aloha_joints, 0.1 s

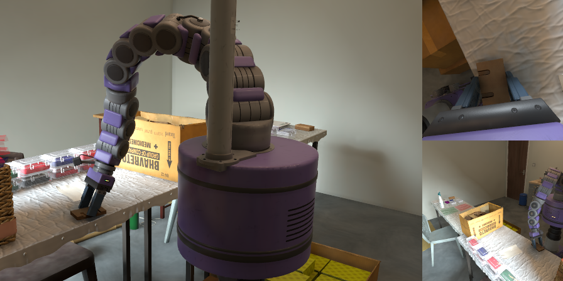R joints 19 22 -26 24 -78 -13 -146, 516 137 25, 6 42 -91, 99 -16 -1, 57. Torso joints 177. Base. Camera -625 825 555, 66 -72 -23, -73 -68 3
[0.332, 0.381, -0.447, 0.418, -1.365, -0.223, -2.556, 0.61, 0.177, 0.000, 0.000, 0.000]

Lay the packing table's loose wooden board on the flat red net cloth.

[0.298, 0.349, -0.454, 0.439, -1.330, -0.246, -2.538, 0.51, 0.177, 0.000, 0.000, 0.000]
